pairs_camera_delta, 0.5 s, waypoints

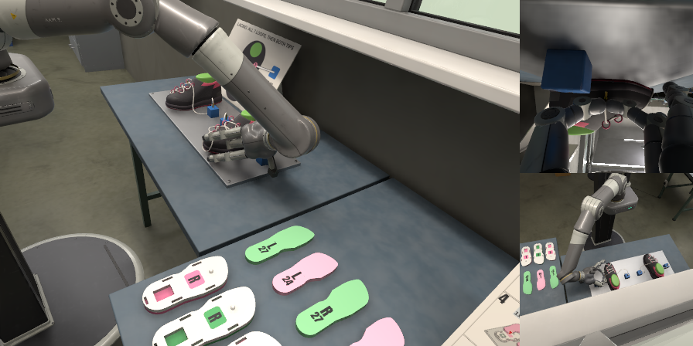R -52 -95 942, -48 -5 88, -86 24 -45, 0, tips 0 -13 158, 30 102 173, 0 9 161, -30 102 172. Base. Camera 532, 9 -81 -58

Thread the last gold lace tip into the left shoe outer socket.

position x=+2 y=-2 z=-2 rotation rx=-5.9 ry=+1.9 rz=-2.8 grip=+13 thumb thumb_x=+0 thumb_y=-6 thumb_z=+0 index index_x=+0 index_y=+18 index_z=-13 middle middle_x=+0 middle_y=+9 middle_z=+0 ring ring_x=+0 ring_y=+19 ring_z=-12
